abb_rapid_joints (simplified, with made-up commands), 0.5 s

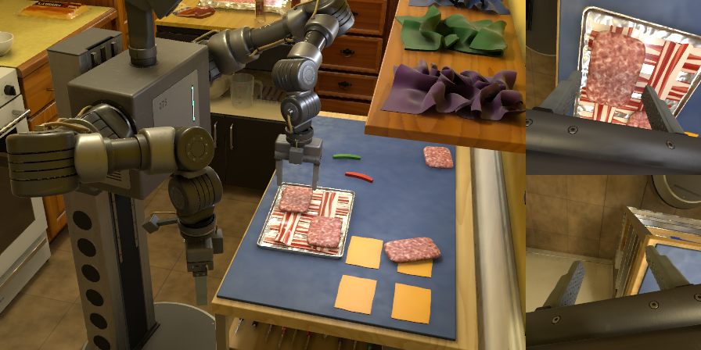R joints 138 58 -129 128 -79 20 122, 400 -399 113, 0 0 -100, -52 85 0, 80. L joints 118 12 -110 121 -64 16 118, 418 87 73, 0 0 -100, 98 18 0, 79. Torso joints 663. Base. Camera 872 -1229 916, -33 79 -51, 92 39 1
T_ROB_R: MoveAbsJ [137.7,58.3,-129.0,127.8,-78.5,20.0,121.8], v10, fine, tool0;
T_ROB_R: g_MoveTo 80.1;
T_ROB_L: MoveAbsJ [117.7,12.1,-109.9,121.4,-64.2,16.3,118.3], v10, fine, tool0;
T_ROB_L: g_MoveTo 78.7;
Set_torso [662.5];
Set_base [0.0,0.0,0.0];

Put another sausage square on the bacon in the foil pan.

T_ROB_R: MoveAbsJ [137.9,58.7,-129.0,128.0,-78.7,20.0,121.6], v150, fine, tool0;
T_ROB_L: MoveAbsJ [117.7,11.9,-109.8,121.4,-64.2,16.3,118.6], v100, fine, tool0;
Set_base [0.0,0.0,-5.8];
